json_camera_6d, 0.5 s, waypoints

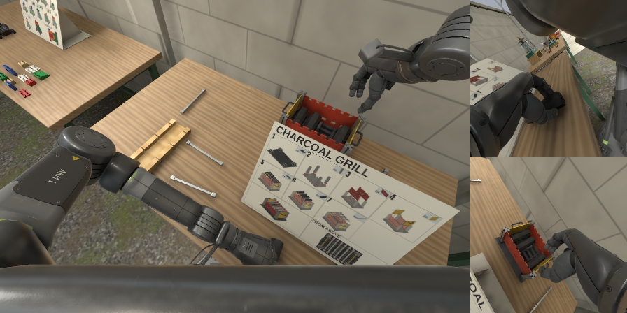R 299 -136 500, 0 53 85, 9 -84 53, 40, tips 15 19 124, 24 75 126, 6 74 125, -10 40 66, -22 39 60. L 86 308 571, 41 63 66, -81 -9 58, 29, tips 15 -23 124, 24 -67 125, 7 -67 125, -10 -40 62, -21 -39 56. Base. Head 0 58. Camera 1457, 0 -53 -85
{"right": {"position": [0.299, -0.136, 0.500], "rotation": [-0.996, -0.076, 0.050, 0.091, -0.844, 0.528], "gripper": 0.040, "thumb": [0.015, 0.019, 0.124], "index": [0.024, 0.075, 0.126], "middle": [0.006, 0.074, 0.125], "ring": [-0.010, 0.040, 0.066], "little": [-0.022, 0.039, 0.060]}, "left": {"position": [0.086, 0.308, 0.571], "rotation": [-0.420, 0.774, -0.474, -0.812, -0.087, 0.578], "gripper": 0.029, "thumb": [0.015, -0.023, 0.124], "index": [0.024, -0.067, 0.125], "middle": [0.007, -0.067, 0.125], "ring": [-0.010, -0.040, 0.062], "little": [-0.021, -0.039, 0.056]}, "base": [0.000, 0.000, 0.000], "head": [0.001, 1.013]}

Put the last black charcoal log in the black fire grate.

{"right": {"position": [0.299, -0.136, 0.500], "rotation": [-0.996, -0.076, 0.051, 0.091, -0.844, 0.528], "gripper": 0.040, "thumb": [0.015, 0.019, 0.124], "index": [0.024, 0.075, 0.126], "middle": [0.006, 0.074, 0.125], "ring": [-0.010, 0.040, 0.065], "little": [-0.021, 0.039, 0.060]}, "left": {"position": [0.083, 0.277, 0.553], "rotation": [-0.385, 0.784, -0.487, -0.830, -0.065, 0.554], "gripper": 0.014, "thumb": [0.016, -0.041, 0.120], "index": [0.022, -0.060, 0.124], "middle": [0.006, -0.059, 0.122], "ring": [-0.009, -0.041, 0.057], "little": [-0.021, -0.040, 0.053]}, "base": [0.000, 0.000, 0.000], "head": [0.001, 1.013]}
